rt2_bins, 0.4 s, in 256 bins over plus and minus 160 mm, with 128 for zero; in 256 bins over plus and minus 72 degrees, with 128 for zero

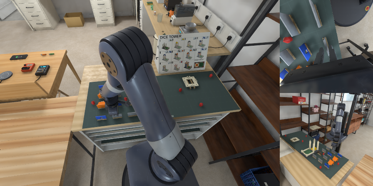R 388 199 62, 0 -1 -100, -99 11 0, 19. Base. Camera 13 137 747, 58 -14 -80, -23 -97 0

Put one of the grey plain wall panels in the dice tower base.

0 128 128 124 128 128 128 212 128 128 128
